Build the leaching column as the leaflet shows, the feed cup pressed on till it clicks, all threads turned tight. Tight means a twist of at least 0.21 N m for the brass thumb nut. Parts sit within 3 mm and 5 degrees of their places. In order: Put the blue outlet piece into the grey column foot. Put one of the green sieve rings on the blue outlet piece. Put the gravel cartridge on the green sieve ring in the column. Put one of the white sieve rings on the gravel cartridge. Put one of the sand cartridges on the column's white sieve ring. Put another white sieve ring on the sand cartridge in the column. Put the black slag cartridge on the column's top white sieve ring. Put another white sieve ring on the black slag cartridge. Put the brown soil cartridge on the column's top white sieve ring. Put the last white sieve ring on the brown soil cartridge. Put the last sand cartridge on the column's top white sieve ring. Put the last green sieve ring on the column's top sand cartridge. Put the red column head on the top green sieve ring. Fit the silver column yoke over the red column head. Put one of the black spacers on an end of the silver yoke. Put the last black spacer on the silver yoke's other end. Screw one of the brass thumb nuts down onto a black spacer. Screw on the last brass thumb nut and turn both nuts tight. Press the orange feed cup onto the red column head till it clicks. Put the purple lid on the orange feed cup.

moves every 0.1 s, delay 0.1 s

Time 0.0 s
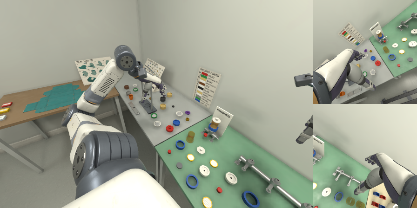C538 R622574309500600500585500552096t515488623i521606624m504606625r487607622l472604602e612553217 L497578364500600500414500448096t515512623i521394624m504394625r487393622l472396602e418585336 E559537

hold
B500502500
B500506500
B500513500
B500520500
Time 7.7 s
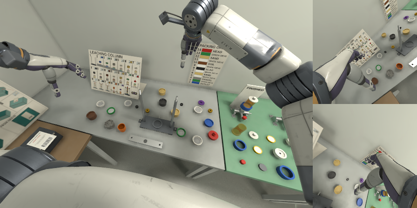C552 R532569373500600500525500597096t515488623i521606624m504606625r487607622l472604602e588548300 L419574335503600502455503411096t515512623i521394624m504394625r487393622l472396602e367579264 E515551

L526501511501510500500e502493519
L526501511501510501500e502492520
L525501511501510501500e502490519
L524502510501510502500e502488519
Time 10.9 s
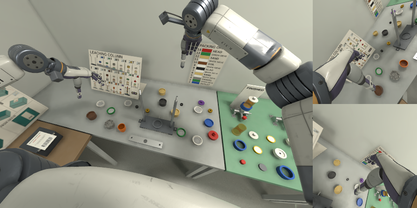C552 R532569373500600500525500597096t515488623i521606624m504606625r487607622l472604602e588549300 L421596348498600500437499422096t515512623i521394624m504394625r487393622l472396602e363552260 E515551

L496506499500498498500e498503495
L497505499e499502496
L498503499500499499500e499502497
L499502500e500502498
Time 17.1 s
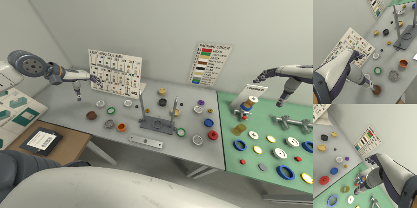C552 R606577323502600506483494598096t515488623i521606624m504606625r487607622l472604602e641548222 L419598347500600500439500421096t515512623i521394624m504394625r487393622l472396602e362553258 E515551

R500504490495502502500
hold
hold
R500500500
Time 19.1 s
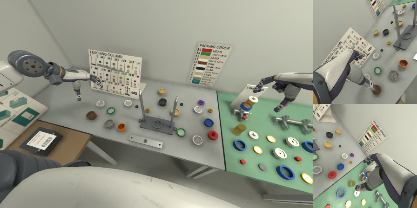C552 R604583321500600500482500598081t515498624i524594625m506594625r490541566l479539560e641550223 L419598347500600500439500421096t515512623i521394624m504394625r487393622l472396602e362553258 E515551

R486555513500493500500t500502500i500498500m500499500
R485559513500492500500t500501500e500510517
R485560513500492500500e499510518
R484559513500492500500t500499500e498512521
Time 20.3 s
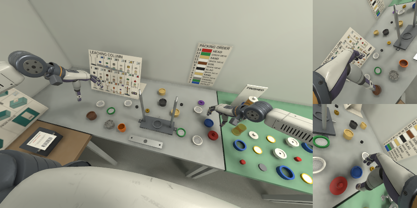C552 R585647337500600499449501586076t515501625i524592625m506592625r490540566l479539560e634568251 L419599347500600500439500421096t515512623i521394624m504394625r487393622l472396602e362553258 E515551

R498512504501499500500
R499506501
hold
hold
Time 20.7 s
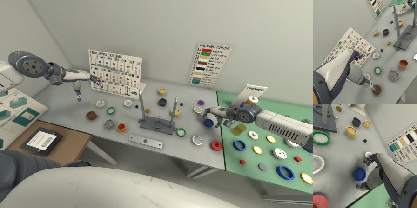C552 R584652338500600500448500585076t515501625i524592625m506592625r490540566l479539560e633570253 L419599347500600500439500421096t515512623i521394624m504394625r487393622l472396602e362553258 E515551

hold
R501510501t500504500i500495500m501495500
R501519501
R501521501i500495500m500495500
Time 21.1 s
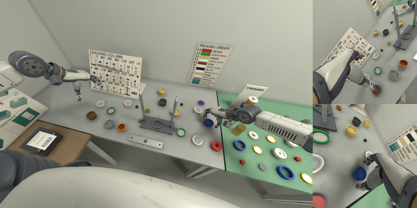C552 R585656338500600500448500586068t515504625i524588625m507588625r490540566l479539560e633571253 L419599347500600500439500421096t515512623i521394624m504394625r487393622l472396602e362553258 E515551

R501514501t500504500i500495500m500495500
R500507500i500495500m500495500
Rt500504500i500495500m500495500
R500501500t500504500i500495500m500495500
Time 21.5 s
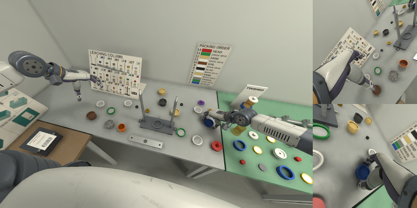C552 R585659338500600500448500585060t515508625i524583625m506583625r490540566l479539560e632573254 L419599347500600500439500421096t515512623i521394624m504394625r487393622l472396602e362553258 E515551

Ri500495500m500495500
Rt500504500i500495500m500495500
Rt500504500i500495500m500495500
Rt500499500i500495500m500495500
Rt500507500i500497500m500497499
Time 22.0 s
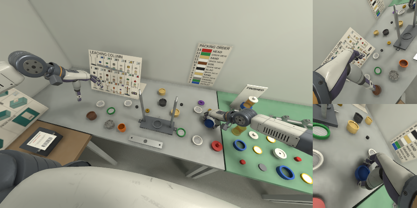C552 R585659339500600500448500585052t515510625i524577625m506577626r490540566l479539560e632573254 L419599347500600500439500421096t515512623i521394624m504394625r487393622l472396602e362553258 E515551

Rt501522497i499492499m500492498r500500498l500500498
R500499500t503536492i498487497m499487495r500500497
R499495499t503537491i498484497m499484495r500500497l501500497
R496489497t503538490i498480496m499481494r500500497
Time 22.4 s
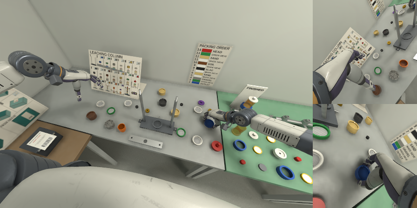C552 R584659338500600500448500585048t515514624i523577625m506576625r490540563l479539557e632573254 L419599347500600500439500421096t515512623i521394624m504394625r487393622l472396602e362553258 E515551

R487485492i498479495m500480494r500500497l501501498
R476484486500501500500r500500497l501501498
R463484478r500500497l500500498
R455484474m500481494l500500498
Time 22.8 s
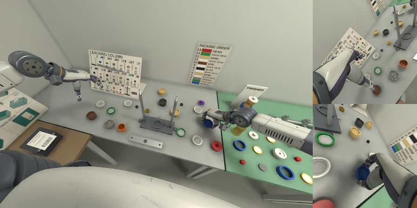C552 R576653333500600500449500586048t515513625i524576625m506576625r490540560l479540554e633572252 L419599347500600500439500421096t515512623i521394624m504394625r487393622l472396602e362553258 E515551

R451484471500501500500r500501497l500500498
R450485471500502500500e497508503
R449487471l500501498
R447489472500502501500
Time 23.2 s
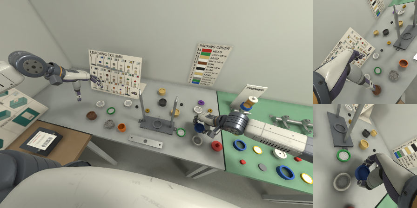C552 R555646321500600500451500587048t515513625i524576625m506576625r490541557l478541552e632575252 L419598347500600500439500421096t515512623i521394624m504394625r487393622l472396602e362553258 E515551

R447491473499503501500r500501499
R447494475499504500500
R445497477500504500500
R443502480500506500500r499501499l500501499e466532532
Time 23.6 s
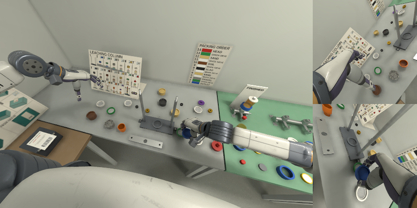C552 R537644312500600500455500589048t515513625i524576625m506576625r490542556l478541551e625584260 L419598347500600500439500421096t515512623i521394624m504394625r487393622l472396602e362553258 E515551

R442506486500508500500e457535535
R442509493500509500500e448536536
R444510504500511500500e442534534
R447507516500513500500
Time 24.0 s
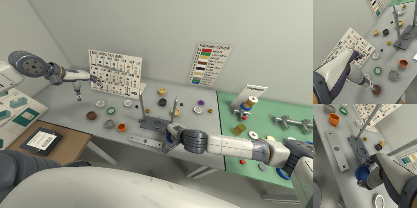C552 R512647310500600500468500595048t515513625i524576625m506576625r490543556l478542551e606598273 L419598347500600500439500421096t515512623i521394624m504394625r487393622l472396602e362553258 E515551

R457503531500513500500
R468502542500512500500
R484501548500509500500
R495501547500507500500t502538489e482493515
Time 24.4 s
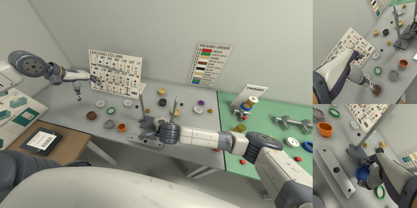C552 R501648326500600499482501598048t515513625i524576625m506576625r490543556l478542550e588603282 L419598347500600500439500421096t515512623i521394624m504394625r487393622l472396602e363553258 E515551

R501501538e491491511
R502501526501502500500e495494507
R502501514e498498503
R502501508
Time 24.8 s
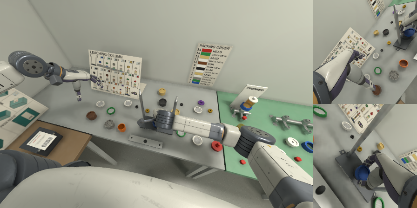C552 R502649335500600500485500599048t515513624i524576625m506576625r490543556l478542550e586600286 L419598347500600500439500421096t515512623i521394624m504394625r487393622l472396602e362553258 E515551

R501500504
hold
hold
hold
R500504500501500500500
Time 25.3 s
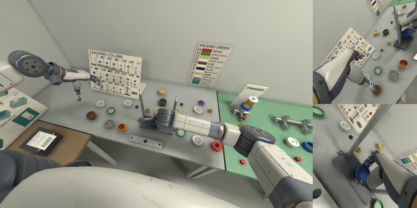C552 R502649336500600500485500599048t515513624i524576625m506576625r490543556l478542550e586600286 L419598347500600500439500421096t515512623i521394624m504394625r487393622l472396602e362553258 E515551

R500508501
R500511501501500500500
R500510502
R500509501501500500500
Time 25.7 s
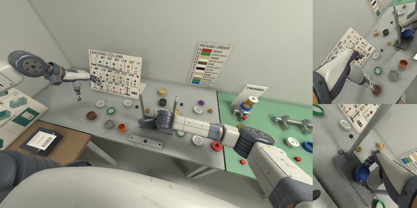C552 R502652337500600501485499599048t515513624i524576625m506576625r490543556l478542550e585602285 L419598347500600500439500421096t515512623i521394624m504394625r487393622l472396602e362553258 E515551

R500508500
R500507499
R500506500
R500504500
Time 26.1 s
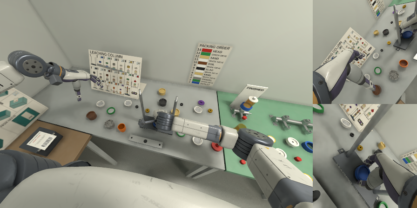C552 R502655337500600502485498599048t515513624i524576625m506576625r490543556l478542550e585603284 L419598347500600500439500421096t515512623i521394624m504394625r487393622l472396602e362553258 E515551

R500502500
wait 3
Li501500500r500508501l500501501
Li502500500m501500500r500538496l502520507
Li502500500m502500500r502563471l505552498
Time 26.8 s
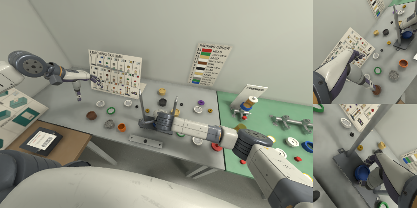C552 R502655337500600502485498599048t515513624i524576625m506576625r490543556l478542550e585603284 L419598347500600500439500421096t515512623i522395624m505394625r487419621l473408608e362553258 E515551

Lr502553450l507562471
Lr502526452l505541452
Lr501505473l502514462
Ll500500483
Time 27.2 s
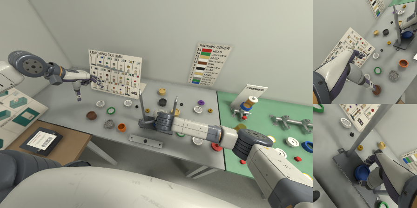C552 R502655337500600502485498599048t515513624i524576625m506576625r490543556l478542550e585603284 L419598347500600500439500421096t515512623i523394624m506394625r490460568l478462563e362553258 E515551

hold
Rt501520497i499490498m500491498 L499498497500499500500t500489501i500513501m500512500r500500498l501499497
R500501500t500501500i500499500m500499500 L499493491500498500500t500488501
R500500500t500498500i500502500m500502500 L498491482500497500500t500493501i501506500m500511500
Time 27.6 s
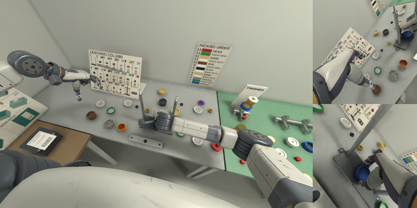C552 R502655337500600502485498599049t515512624i524576625m506576625r490543556l478542550e585603284 L419597346500600500440500420084t515503624i523405626m506403625r490460566l479461560e362553257 E515551

Rt500497500i500504500m500504500 L498494473500496500500t500495500i501502500
Rt500492500i500510500m500511500r500499502l500499501 L498504470499496500500t500489501i500506501m500505500r500499499
R500499499t500487500i500516500m500519500r501497503l501498505 L499515473499496500500t500497500i500502500m500501500r500499500
R499495498t500491500i500512500m500513500r500498506l500499504e499500500 L501528480499496500500t500488500i499507500m500507499r500500499l500500499e501501479
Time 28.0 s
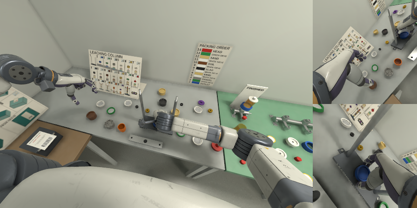C552 R502655337500600502485498599069t515503625i524587626m506587625r490541557l478541552e585603284 L418598336500600500445500417071t515495625i524410626m506409625r490460565l479461559e362553246 E515551

R499488496500501500500t500497500m500505500r500499504l501498504e500495504 L504539487500495500500t500504499i500498499m500499500r500500501l500500501e501500488
R497481488500502500500r500500503l501499504e500494504 L505547493500495500500l500500501e500499498
R495476475500504500500t501502500r500500502l501499504e499497503 L506550498500496500500e499497507
R497476462499505500500r500500502e500502498 L506550501500496500500t500503500e499499516
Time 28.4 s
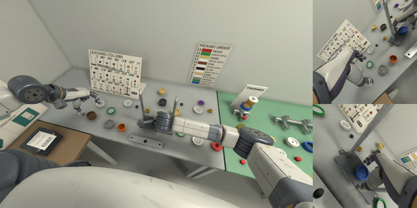C552 R500647330500600502489498599077t515501624i524593625m506593625r490540563l479539558e585602285 L420617332500600500450500413075t515498624i524408625m506408625r490460566l479461560e362553244 E515551

R503478453499506500500r500500502e504506494 L507550503500495500500e499501522
R516487451499506500500r500500502l500500501e513507487 L508549505500495500500
R529497453499507500500r500500502e524508479 L510548505
R542507463499507500500r500500502e535505473 L510544505501498500500
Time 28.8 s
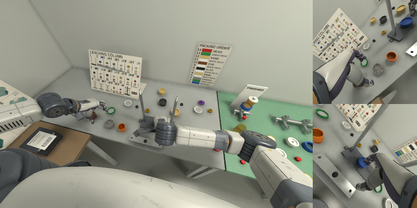C552 R506643314500600501496499600076t515501624i524593625m506593625r490540565l478539559e590604280 L423634333500600499455499411076t515499624i524408625m506408625r490460566l479461560e362554255 E515551

R550513472499506500500e544501467 L509538504
R553516488499505499500e547494467 L507528503
R552515504499504499500e544487470 L505519502500500500500
R547514520499504500500e536483478 L502513501
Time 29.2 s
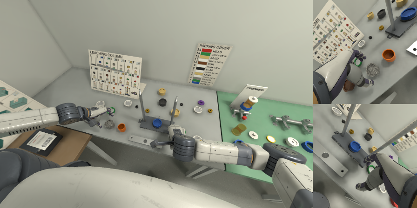C552 R527649309500600500504500600076t515501624i524593625m506593625r490540566l478539559e607603268 L426647335500600500456500410076t515499624i524408625m506408625r490460566l479461560e363556264 E515551

R538512532e525484488 L501508501
R526509533e514488496 L501504501
R516506528e506492501
R509504518
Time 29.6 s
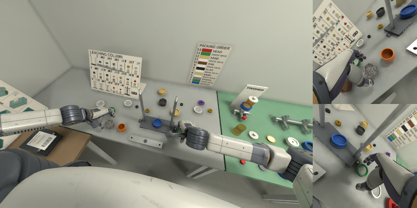C552 R537652320500600500505500600076t515501624i524593625m506593625r490540566l478539559e614598265 L426648335500600500455500410076t515499624i524408625m506408625r490460566l479461560e364556266 E515551

R505502510
R502501505
hold
hold
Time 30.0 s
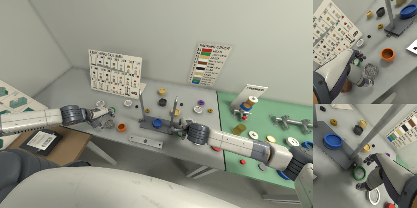C552 R538652322500600500505500600076t515501624i524593625m506593625r490540566l478539559e614597265 L426648335500600500456500410076t515499624i524408625m506408625r490460566l479461560e364556266 E515551

hold
R500510500t500505500i500495500m500495500
R500518501
R500520501t500505500m501495500
R500513501t500504500i500495500m501495500
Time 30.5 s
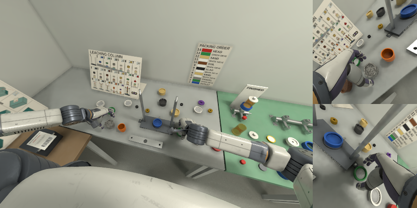C552 R538657323500600500505500600067t515506624i524588625m506588625r490540566l478539559e613599264 L426648335500600500456500410076t515499624i524408625m506408625r490460566l479461560e364556266 E515551

R500507500t500504500m500495500
R500503500500501499500t500504500i500495500m500495500
Rt500504500i500495500m500495500
R500501500t500504500i500495500m500495500
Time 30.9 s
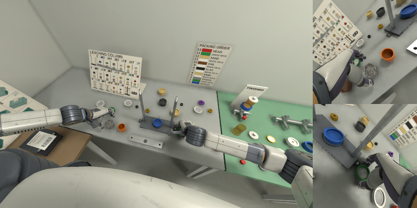C552 R538659323500600500506500600058t515510624i524583625m506582625r490540566l478539559e612600264 L426648335500600500456500410076t515499624i524408625m506408625r490460566l479461560e364556266 E515551

Rt499504500i500495500m500495500
Rt499504500i500495500m500495500
Rt500505500i500497500m500497500
R500499500t502520498i499492499m500492498r500501498l501500498
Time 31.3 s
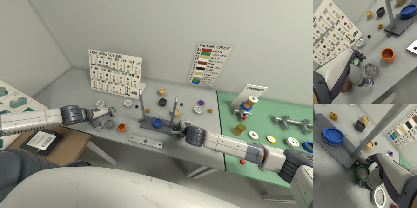C552 R538659323501600500506500600052t515512625i524578626m506578626r490540566l478539559e612600264 L426648335500600500456500410076t515499624i524408625m506408625r490460566l479461560e364556266 E515551

R500500500t503533492i498486497m499486495r500500497
R500499500t503536490i498483496m499483494r500500497l501500497
R499494498t503537490i498481496m499481494r500500497
R497487495i499480496r500500497l501500497
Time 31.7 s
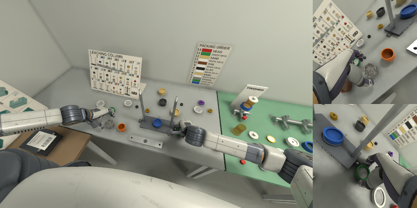C552 R538659322501600500506500600048t516515624i523578625m505577625r490540563l479539557e612600264 L426648335500600500456500410076t515499624i524408625m506408625r490460566l479461560e364556266 E515551

R491480486500499500500r500500497e502494504
R484477476500498500500r500500497l500501498
R474476469500497500500r500500497l500500498
R466478468500496500500
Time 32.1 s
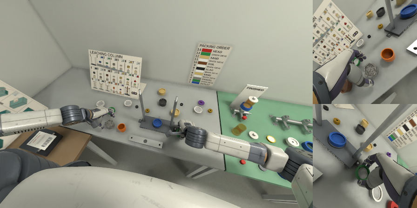C552 R534652316501600500505500600048t515514625i524577625m505577625r490540560l479540554e612599266 L426648335500600500456500410076t515499624i524408625m506408625r490460566l479461560e364556266 E515551

R457484478500496500500r500501498l500501498
R450491491500497500500e459514527
R447496508499497500500e452510532
R448497520r499501499l500501499e452505531
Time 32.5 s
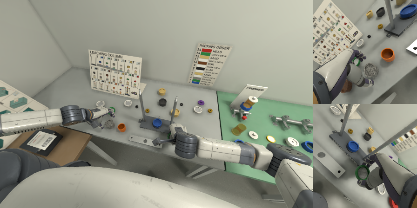C552 R514646310500600500499500600048t515514625i524577625m505577625r491541557l479541552e597605275 L426648335500600500456500410076t515499624i524408625m506408625r490460566l479461560e364556266 E515551

R458497533500498500500e459500527
R469496541500498500500e469494522
R484498547m501482495r500502499e482490517 L500500500
R494500545500498501500e490490512
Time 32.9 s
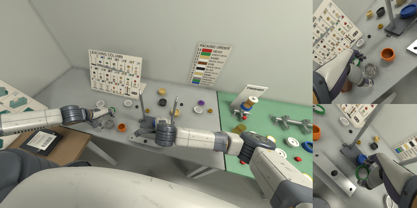C552 R502645322501600499497501600048t515514625i524577625m505577625r490542557l478541551e584603284 L426648335500600500456500410076t515499624i524408625m506408625r490460566l479461560e364556266 E515551

R501502536e497492508
R503501525
R503501514
R502500508
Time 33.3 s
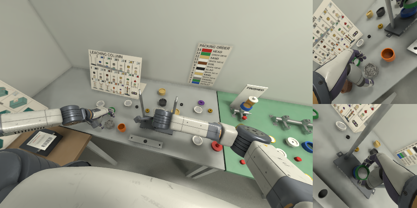C552 R501646335500600499496501600048t515514625i525577625m507577625r490543556l478541551e583601286 L426648335500600500456500410076t515499624i524408625m506408625r490460566l479461560e364556266 E515551

R501500503
hold
hold
R501504501500500499500 L499512500t500495500i500507500m500505500
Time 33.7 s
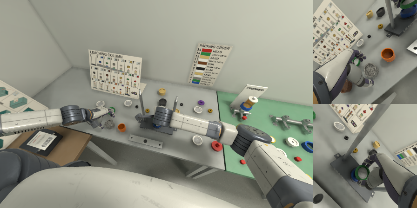C552 R502646336500600500496500600048t515514625i525577625m507577625r490543556l478541551e583601287 L426648335500600500456500410076t515499624i524408625m506408625r490460566l479461560e364556266 E515551

R501508502 L499522501
R501511502 L500524501t500495500i500507500m500505500
R500511502500500499500 L501517501t500495500i500506500m500505500
R500509500 L500509499t500495500i500506500m500505500
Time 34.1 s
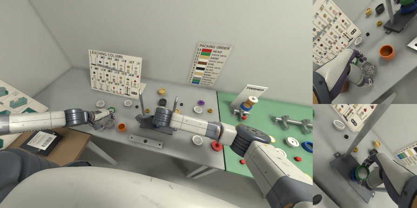C552 R502649337501600500496500600048t515514625i525577625m507577625r490543556l478541551e583602286 L426655335500600500455500410065t515494624i524416625m506413625r490460566l479461560e365556272 E515551

R500507499 Lt500495500i500506500m500505500
R500507499 Lt500495500i500505500m501505500
R500507501 L500500500t500496500i500505500m501505500
Lt500501500i500499500m500505500
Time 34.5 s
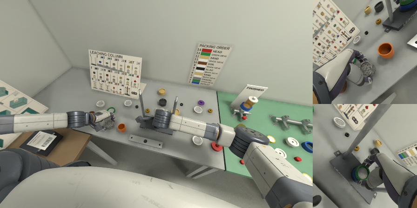C552 R502652337502600500496500600048t515514625i525577625m507577625r490543556l478541551e582603286 L426657335500600500456500410054t515489624i524421625m506420625r490460566l479461560e365556273 E515551

Lt500501500m500505500
L500501501t500494500i500503500m500502499l500500499
Lt501478497i499510499m500508498r500500498l500500498
Lt502465493i499516498m499513496r500500497l501500497
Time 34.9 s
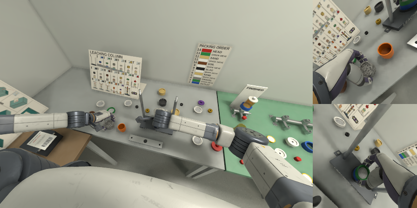C552 R502652337502600499495501600048t515514625i525577625m507577625r490543556l478541551e582603286 L426657335500600500455500410051t515488624i524423625m507423625r490460566l478461559e365556274 E515551

R500502500t502520497i498490499m500491498 L500497501t503463491i498518497m499517495r500500497
R500501500t500499500i500499500m500499500 L501492501t503463490i498520496m499519494r500500497l501499497
Rt500498500i500502500m500502500 L505486504r500500497
R500500500t500496500i500504500m500504500 L511482508r500500497l500500498
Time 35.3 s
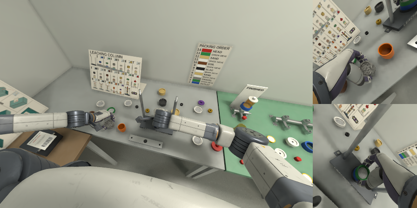C552 R502652337502600499496501600051t515512625i525578625m507578625r490543556l478541551e582603285 L426655335500600500456500410048t515486624i524423625m505423625r490460562l479460556e365556272 E515551

Rt500491500i500511500m500510500r500499502l500499501 L519477514500501500500r500500497l500500498
Rt500486499i500515500m500515500r500497503l501497503 L527473518500502500500
R500495499t500491500i499510500m500511500r500499505l500498505 L532470522r500499497l500499498
R499489496t500497500m500505500r500499503 L535469523500502500500
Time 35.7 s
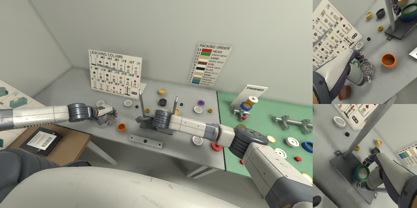C552 R502651337502600500496501600078t515499624i524592626m507592626r490541559l479539554e582603285 L436645342500600500454500411048t515486624i524423625m505423625r490460559l479460553e366556277 E515551

R498482487500499500500r500500502l500500502 L534469523
R497478474t500502500r500500502l501500502 L535468523t502464490r500499499l500499498
R498477461500498501500r500500502 L535468522500501500500
R502479452500498501500r500500502e511501494 L536469521
